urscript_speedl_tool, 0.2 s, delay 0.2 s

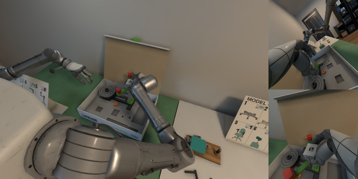R -8 631 676, -60 76 25, 39 1 92, 46, tips 13 19 134, 26 81 136, 7 82 135, -11 47 60. L -291 615 661, 47 87 -18, -81 50 31, 50, tips 13 -18 134, 25 -84 135, 7 -84 135, -11 -43 72. Base. Camera 1678, 1 72 70, 100 -2 0

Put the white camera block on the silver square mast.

speedl(in_tool([0.000, 0.000, 0.000, 0.00, 0.00, 0.00]), a=5) # right
rq_move(136) # right
set_thumb([0.000, -0.006, 0.005]) # right
set_index([0.000, 0.011, 0.000]) # right
set_middle([0.000, 0.011, 0.001]) # right
set_ring([0.000, 0.000, 0.000]) # right
speedl(in_tool([0.000, 0.000, 0.000, 0.00, 0.00, 0.00]), a=5) # left
rq_move(134) # left
set_thumb([0.000, 0.000, 0.000]) # left
set_index([0.000, 0.000, 0.000]) # left
set_middle([0.000, 0.000, 0.000]) # left
set_ring([0.000, 0.000, 0.000]) # left
set_base([0.000, 0.000, 0.00])
